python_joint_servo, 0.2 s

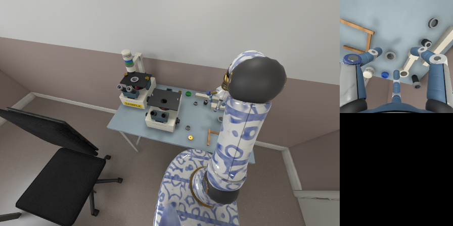R joints -15 24 -27 103 14 56 -5, 503 -43 153, 0 1 -100, 98 -21 0, 71, tips 0 -44 146, 38 22 146, -38 22 146. Torso joints 463. Base. Camera 10 164 716, 55 11 -83, 19 -98 0
arm.servo_j([-0.269, 0.422, -0.468, 1.800, 0.238, 0.977, -0.085])
arm.gripper.move(0.071)
arm.move_thumb(0.000, -0.044, 0.146)
arm.move_index(0.038, 0.022, 0.146)
arm.move_middle(-0.038, 0.022, 0.146)
torso.move(0.463)
base.move(0.000, 0.000, 0.000)

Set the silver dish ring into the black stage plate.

arm.servo_j([-0.219, 0.479, -0.533, 1.800, 0.297, 0.941, -0.116])
arm.gripper.move(0.072)
